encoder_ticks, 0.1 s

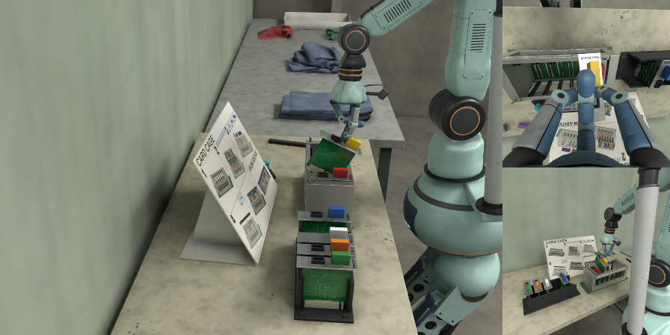R joints -9 -13 132 8 52 -55, 273 75 1086, 1 13 -99, 51 85 12, 22, tips 0 5 141, 2 13 145, 34 -20 107. Torso joints 284. Base. Camera 408 1546 1668, 7 -90 -42, -100 -8 1
1945,1895,3553,2135,2645,1421,22,0,5,141,2,13,145,34,-20,107,284,0,0,2048

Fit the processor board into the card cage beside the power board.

1967,1888,3576,2163,2611,1383,3,0,14,131,-17,-10,119,10,-6,137,284,0,0,2048
